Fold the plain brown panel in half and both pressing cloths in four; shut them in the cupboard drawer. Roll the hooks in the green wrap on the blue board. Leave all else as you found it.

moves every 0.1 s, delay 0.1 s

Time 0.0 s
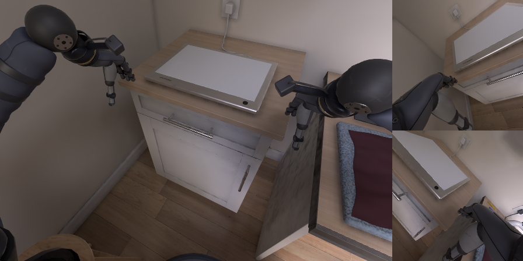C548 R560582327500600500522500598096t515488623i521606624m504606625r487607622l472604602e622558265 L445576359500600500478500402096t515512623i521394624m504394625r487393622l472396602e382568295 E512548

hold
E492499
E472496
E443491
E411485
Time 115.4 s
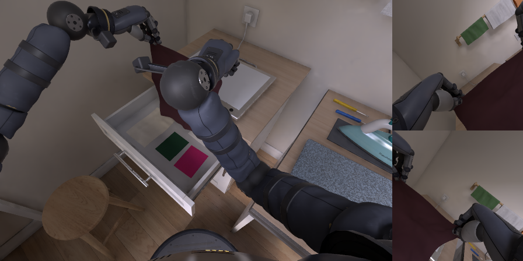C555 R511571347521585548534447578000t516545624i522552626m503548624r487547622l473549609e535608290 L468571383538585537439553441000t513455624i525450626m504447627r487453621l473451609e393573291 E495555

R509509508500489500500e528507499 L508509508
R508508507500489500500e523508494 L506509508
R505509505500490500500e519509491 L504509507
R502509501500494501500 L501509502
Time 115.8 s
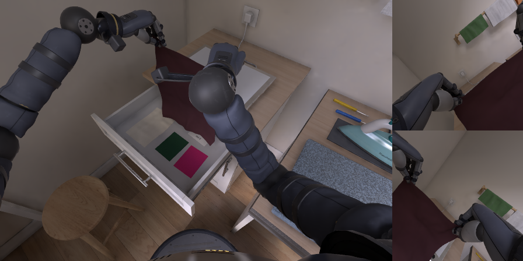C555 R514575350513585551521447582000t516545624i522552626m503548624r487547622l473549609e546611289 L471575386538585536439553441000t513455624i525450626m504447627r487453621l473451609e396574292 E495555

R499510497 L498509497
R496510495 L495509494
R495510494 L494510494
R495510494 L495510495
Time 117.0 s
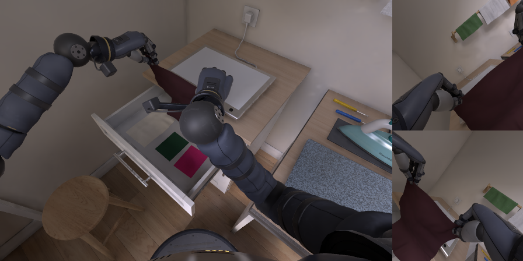C555 R506585341511585551519448583000t516545624i522552626m503548624r487547622l473549609e547617279 L463585377538585536438552441000t513455624i523449626m505447627r487453621l473451609e389580283 E495555

R491505488 L490506489499500501500t505478490i498516493m500510495
R491506489499500500500 L491506490t506473487i498519492m500511494
R493508490e499502496 L491508491499500501500t507469484i499521490m501512493
R493510491498500500500 L492509491499500501500t508465481i499523489m501514493
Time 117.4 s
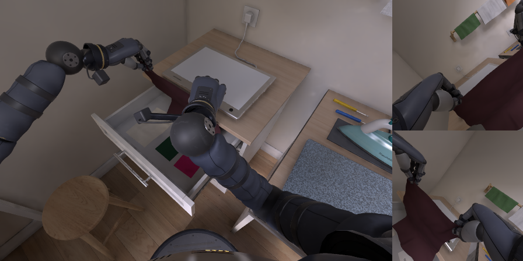C555 R502588337510586550519449584000t516545624i522552626m503548624r487547622l473549609e545619277 L460588373537586536438551441000t512455624i520449626m504447627r487453621l473451609e385580279 E495555

R493510491 L492509491t507466482
R492509490e501501499 L492509491499500501500t507465481
R492508490499500500500e502500500 L492509491t506472486i497518492m504511494
R493508491e499501497 L492508491499500501500t505477490i497515493m504509495
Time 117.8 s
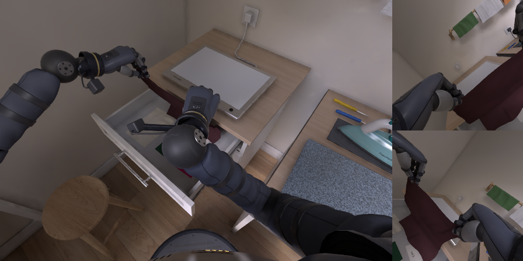C555 R499592333510587549519450585000t516545624i522552626m503548624r487547622l473549609e545619275 L456592369536587535437550440000t513455624i522449626m501448627r487453621l473451609e382581275 E495555

R493508492498500500500e497503494 L493508491
R496505494e498502496 L495505495t506473487i499518492m502511494
Lt507469484i500521490m501512493
Lt508466481i499523489m501514492
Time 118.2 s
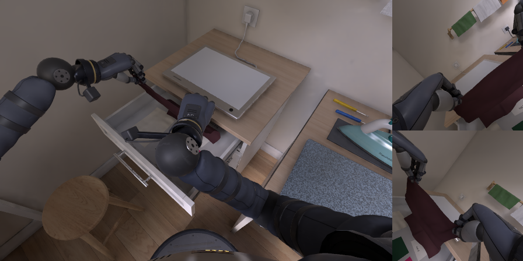C555 R497595330510587547519452585000t516545624i522552626m503548624r487547622l473549609e544620274 L454595366535587534437549440000t512455624i521449626m505447627r487453621l473451609e380582271 E495555

Lt508462478i497525488m500515492
Lt508459474i497527486m500516491
hold
hold
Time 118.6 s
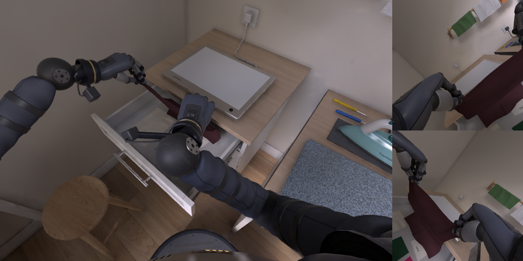C555 R497595330510588547519452586000t516545624i522552626m503548624r487547622l473549609e544620274 L454595366535587534437549440000t512455624i522450626m504447627r487453621l473451609e380582271 E495555

hold
hold
hold
hold
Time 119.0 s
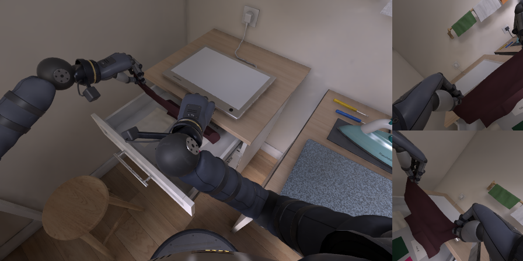C555 R497595330510588547519452586000t516545624i522552626m503548624r487547622l473549609e544620274 L454595366535587534437549440000t511455624i521450626m501447627r487453621l473451609e380582271 E495555

hold
hold
hold
R500495499500498500500 L499495499
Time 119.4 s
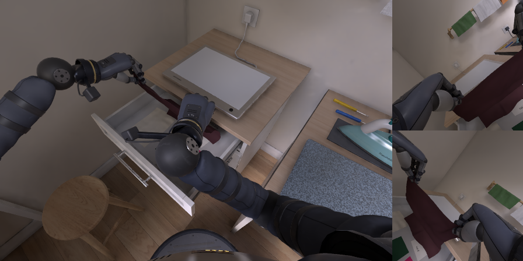C555 R497595330510588547519452586000t516545624i522552626m503548624r487547622l473549609e544620274 L454595366535587534437549440000t511455624i521450626m501447627r487453621l473451609e380582271 E495555

R499490498501496500500 L498490498
R499488498501496500500e501496509 L498487498
R499488497500496500500e501494513 L498487499
R500488498500496500500e501495511 L498488499
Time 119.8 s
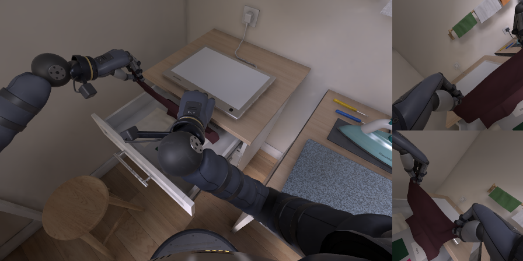C555 R496591329508587548515451586000t516545624i522552626m503548624r487547622l473549609e544619275 L453591365535587534437549440000t511455624i521450626m501447627r487453621l473451609e379580271 E495555

R499488498501495500500e500496508 L498488499501500499500
R499488498501495500500e500495509 L498488498
R499489497500496500500e501494511 L498489497
R499494496e500495508 L497493497
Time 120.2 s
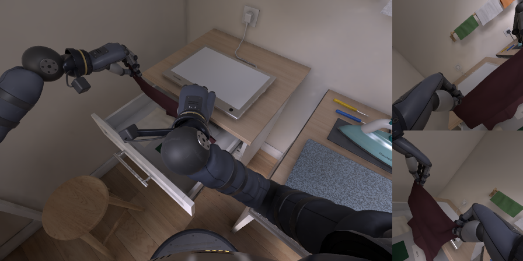C555 R495586328505587550509450586000t516545624i522552626m503548624r487547622l473549609e544617280 L452586365536587535437550440000t511455624i521450626m501448627r487453621l473451609e378579271 E495555

R497499495499499500500 L496499496499500501500
R496501494 L495502495
R495502494499500500500 L495503494
R496506495498500500500 L495505495499500501500
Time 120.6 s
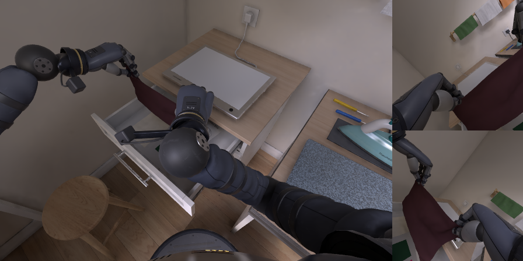C555 R494585326504587549508451587000t516545624i522552626m503548624r487547622l473549609e543616281 L451586363535587534437549440000t511455624i521450626m501448627r487453621l473451609e377577269 E495555

R497509496 L496509496
R497511496 L497511497499500501500
R498511496499500500500e505503496 L497511497499500501500
R498511496498500500500 L497511497499500501500
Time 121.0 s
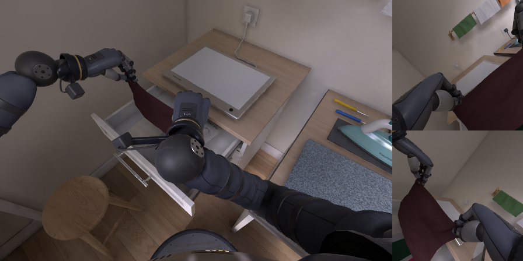C555 R492589325504588547508453588000t516545624i522552626m503548624r487547622l473549609e543617279 L449589361534588533436547439000t511455624i521450626m501447627r487453621l473451609e375578267 E495555

R498511497498500500500 L497511497499500501500
R497511497498500500500 L497511497499500501500
R497511496 L497511497499500501500
R498511496498500500500 L497511497499500501500
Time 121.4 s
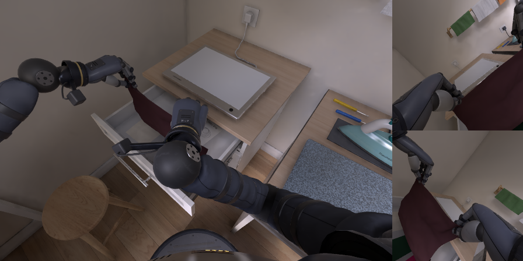C555 R491594323504589545509455589000t516545624i522552626m503548624r487547622l473549609e544618277 L448594359533589531436546438000t511455624i521450626m501447627r487453621l473451609e375579265 E495555

R498510497e500507487 L497510497499500501500
R499507498 L498506498
L499502499500500501500
hold
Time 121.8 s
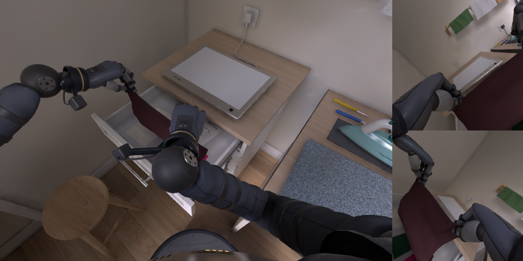C555 R490597322504590544509456589000t516545624i522552626m503548624r487547622l473549609e544620273 L447597358532590531435544438000t511455624i521450626m501447627r487453621l473451609e374579264 E495555

hold
R500506500498501500500 L500506501499500501500
R500511500497502500500 L500512501498500502500
R500514500496502501500t506541474 L500514501497500503500
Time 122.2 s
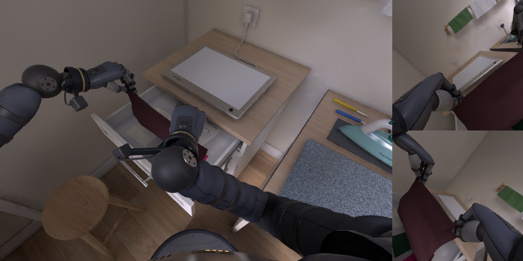C555 R490599322505591542510458590000t516545624i522552626m503548624r487547622l473549609e544621272 L447600358531591529435542437000t511455624i521450626m501447627r487453621l473451609e375580264 E495555

R501514500496503501500 L500514501498500503500
R501514500496503500500 L500513501498500503500
R500513500497503500500 L500514500497500503500
R500514500497503501500 L500514500497500503500
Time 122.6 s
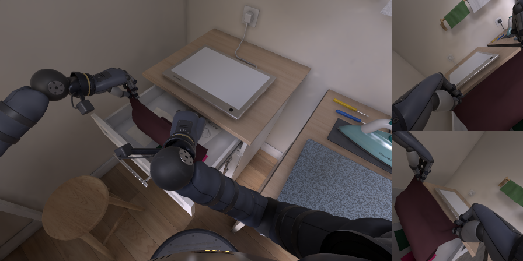C555 R490605322505593537514462592000t516545624i522552626m503548624r487547622l473549609e544622270 L447605358527593526433538436000t511455624i521450626m501447627r487453621l473451609e376581265 E495555

R500514500496503501500 L500514501498500503500
R501514501496502500500 L501513502498500502500
R502514501496500500500 L501513502498500502500e503500505
R502514501496500501500 L501514502497500503500
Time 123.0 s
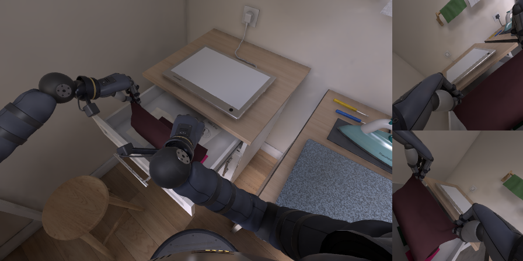C555 R490610322506594532517467593000t516545624i522552626m503548624r487547622l473549609e544623267 L448610359524594523432533435000t511454624i521450626m501447627r487453621l473451609e377582266 E495555

R502513502496500501500e506502497 L502513502498500503500
R502513502496500500500e506501498 L502513502498500503500
R503514502497500500500e506502497 L501513503497500503500
R502514502497500500500 L501513503497500503500
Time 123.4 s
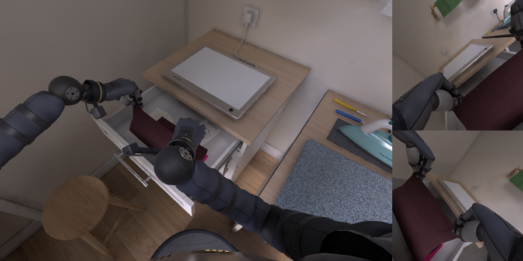C555 R491617323505596527517473595000t516545624i522553626m503549624r487547622l473549609e547624265 L448617359520596519431527433000t511454624i521450626m501447627r487453621l473451609e379583268 E495555

R502513502496500501500 L502512502498500503500
R502508501 L501507501
hold
hold
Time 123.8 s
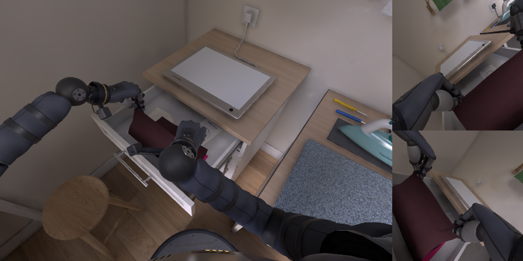C555 R491620324504597524517476595000t516545624i522553626m503549624r487547622l473549609e548624264 L449620360517597517430524433000t511454624i521450626m501447627r487453621l473451609e380584270 E495555

hold
R502507502498501500500 L501507503499500501500
R504514505496502500500 L503514506497500502500
R505517507496503501500 L505516507497500503500
R505517508496503501500 L505516507497500504500
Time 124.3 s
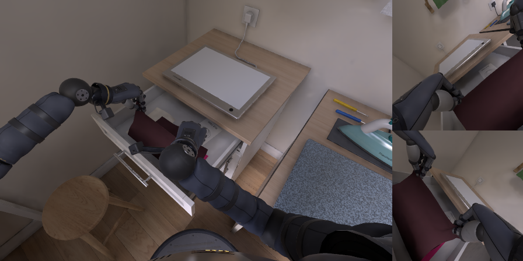C555 R492623325504598521519478596000t516545624i522553626m503549624r487547622l473549609e548624263 L449623361516598515430522432000t511454624i521450626m501447627r487453621l473451609e382584271 E495555

R506517507495503501500 L504516507497500504500
R505517506495503501500 L504516507497500503500
R505517507496503501500 L504516506497500503500
R505518507496503500500 L504516506497500503500
